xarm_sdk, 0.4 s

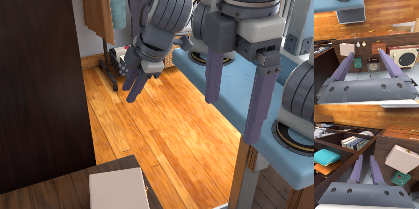R 568 -67 227, 22 -39 -89, 5 92 -39, 22. L 545 272 400, 0 0 -100, 0 100 0, 80. Camera 774 558 673, -32 -74 -59, -92 40 0
right.set_servo_cartesian([568.3, -66.8, 227.1, -156.5, 12.6, -177.4])
right.set_gripper_position(233)
left.set_servo_cartesian([545.5, 271.8, 400.1, 179.9, 0.0, 180.0])
left.set_gripper_position(850)

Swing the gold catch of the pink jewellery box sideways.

right.set_servo_cartesian([563.6, 32.1, 155.7, -161.0, 30.0, -178.4])
right.set_gripper_position(0)
left.set_servo_cartesian([545.2, 271.9, 400.2, 179.9, 0.0, 180.0])
